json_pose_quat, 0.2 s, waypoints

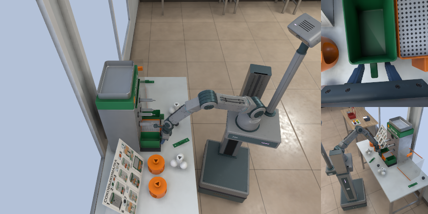R 234 -570 76, 6 -25 -97, -97 -24 0, 50. Base. Camera 1153 -323 1547, -63 -17 -76, -26 97 -1
{"arm": {"position": [0.234, -0.570, 0.076], "rotation": [0.081, 0.782, -0.609, 0.103], "gripper": 0.050}, "base": [0.000, 0.000, 0.000]}

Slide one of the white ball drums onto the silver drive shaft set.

{"arm": {"position": [0.235, -0.536, 0.124], "rotation": [0.083, 0.783, -0.609, 0.100], "gripper": 0.072}}
